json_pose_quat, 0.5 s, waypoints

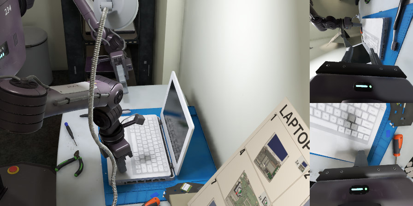R 479 -71 49, 19 4 -98, 68 -73 10, 0. L 397 250 124, 40 -89 -23, 9 29 -95, 50. Base. Camera 718 -893 916, -14 79 -59, 98 21 4
{"right": {"position": [0.479, -0.071, 0.049], "rotation": [0.018, 0.924, 0.370, 0.094], "gripper": 0.000}, "left": {"position": [0.397, 0.250, 0.124], "rotation": [0.191, -0.086, 0.780, -0.590], "gripper": 0.050}, "base": [0.000, 0.000, 0.000]}

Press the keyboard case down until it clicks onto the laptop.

{"right": {"position": [0.460, 0.023, 0.053], "rotation": [0.006, 0.957, 0.290, 0.022]}, "left": {"position": [0.402, 0.270, 0.138], "rotation": [0.291, 0.118, 0.842, -0.439], "gripper": 0.000}}
